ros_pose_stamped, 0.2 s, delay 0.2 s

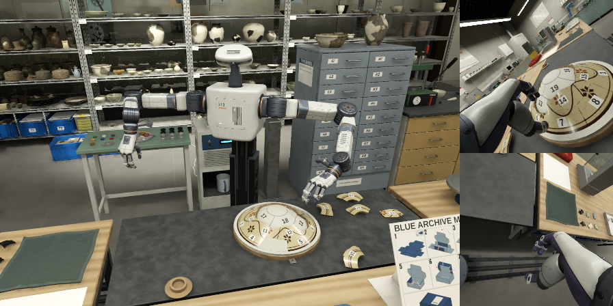R 451 -371 213, -35 0 -94, 94 0 -35, 49, tips 15 15 124, 24 79 125, 6 79 125, -10 40 66, -22 39 59. L 404 449 121, 36 -22 -91, -76 49 -42, 55, tips 15 -12 125, 24 -82 126, 7 -81 126, -10 -40 66, -22 -39 60. Base. Camera 1601 514 849, -86 -31 -40, -33 94 -2
right_pose: {position: {x: 0.4510, y: -0.3710, z: 0.2132}, orientation: {x: -0.695, y: -0.697, z: 0.126, w: 0.122}}
right_gripper: {position: 0.0488}
right_thumb: {thumb_x: 0.0151, thumb_y: 0.0149, thumb_z: 0.1243}
right_index: {index_x: 0.0238, index_y: 0.0787, index_z: 0.1253}
right_middle: {middle_x: 0.0060, middle_y: 0.0788, middle_z: 0.1251}
right_ring: {ring_x: -0.0098, ring_y: 0.0404, ring_z: 0.0658}
right_little: {little_x: -0.0216, little_y: 0.0395, little_z: 0.0593}
left_pose: {position: {x: 0.4036, y: 0.4487, z: 0.1205}, orientation: {x: -0.468, y: 0.857, z: -0.189, w: 0.107}}
left_gripper: {position: 0.0547}
left_thumb: {thumb_x: 0.0153, thumb_y: -0.0119, thumb_z: 0.1247}
left_index: {index_x: 0.0237, index_y: -0.0820, index_z: 0.1257}
left_middle: {middle_x: 0.0065, middle_y: -0.0810, middle_z: 0.1256}
left_ring: {ring_x: -0.0097, ring_y: -0.0402, ring_z: 0.0661}
left_little: {little_x: -0.0216, little_y: -0.0393, little_z: 0.0595}
base: {forward: 0.0000, left: 0.0000, turn_left: 0.000}

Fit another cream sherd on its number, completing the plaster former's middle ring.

right_pose: {position: {x: 0.4518, y: -0.3704, z: 0.2131}, orientation: {x: -0.695, y: -0.697, z: 0.126, w: 0.122}}
right_gripper: {position: 0.0487}
right_thumb: {thumb_x: 0.0153, thumb_y: 0.0152, thumb_z: 0.1243}
right_index: {index_x: 0.0238, index_y: 0.0786, index_z: 0.1252}
right_middle: {middle_x: 0.0060, middle_y: 0.0789, middle_z: 0.1251}
right_ring: {ring_x: -0.0099, ring_y: 0.0404, ring_z: 0.0652}
right_little: {little_x: -0.0217, little_y: 0.0397, little_z: 0.0588}
left_pose: {position: {x: 0.3842, y: 0.5790, z: 0.1164}, orientation: {x: -0.592, y: 0.793, z: -0.111, w: 0.090}}
left_thumb: {thumb_x: 0.0151, thumb_y: -0.0122, thumb_z: 0.1247}
left_index: {index_x: 0.0236, index_y: -0.0818, index_z: 0.1257}
left_middle: {middle_x: 0.0067, middle_y: -0.0809, middle_z: 0.1256}
left_ring: {ring_x: -0.0097, ring_y: -0.0401, ring_z: 0.0654}
left_little: {little_x: -0.0214, little_y: -0.0394, little_z: 0.0597}
